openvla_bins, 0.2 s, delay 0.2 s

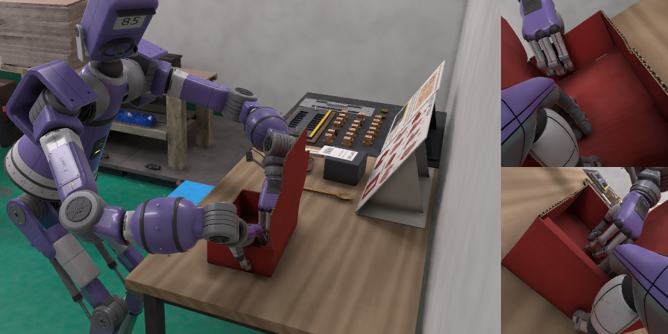R -2 225 1239, 20 86 47, 32 -51 80, 9, tips 16 38 121, 20 61 123, 4 62 124, -12 63 120. L 41 163 1393, -3 90 43, 15 -42 89, 28, tips 15 -24 123, 21 -65 124, 4 -67 124, -13 -70 122. Base. Camera 764, 4 -90 -43

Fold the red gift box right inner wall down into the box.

128 128 127 137 129 126 0 128 129 127 128 127 128 129 127 128 128 127 128 128 128 128 128 128 128 33 128 128 128 128 128 128 128 128 128 128 128 128 128 128 128
